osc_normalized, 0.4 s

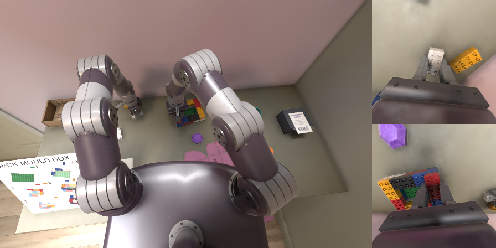R 445 43 66, 0 0 -100, -29 96 0, 30. L 487 269 19, 0 0 -100, 89 45 0, 30. Base. Head 0 63. Camera 5 1 845, 45 0 -89, 0 -100 0

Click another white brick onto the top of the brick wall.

[-0.003, -0.002, -0.069, 0.016, -0.042, 0.000, 1.00, 0.003, -0.001, 0.002, -0.005, 0.000, -0.007, 1.00, 0.000, 0.000, 0.000, 0.000, 0.000]
